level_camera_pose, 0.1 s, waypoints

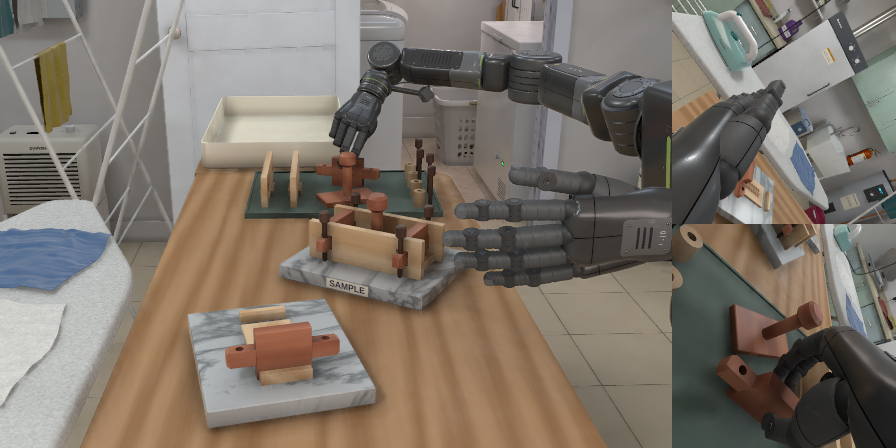R 26 447 1551, -33 94 -3, -25 -12 -96, 33, tips 15 23 124, 23 71 126, 6 71 125, -10 40 66, -21 39 59. L 171 222 700, -58 -6 81, 81 -14 57, 28, tips 55 -104 74, 26 -141 101, 5 -153 102, -17 -145 97, -40 -123 85. Base. Camera 506, 0 35 94, 100 0 0
R506612638467594497475488404033t500500500i500500500m500500500r500500500l500500500 L543555425442494581581486557028t500500500i500500500m500500500r500500500l500500500 B500500500

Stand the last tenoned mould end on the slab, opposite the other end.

R506612638467594497475488404023t500504500i500493500m500494500l500499500 L543556425442494581581486557029i500497496m500501501l500500501
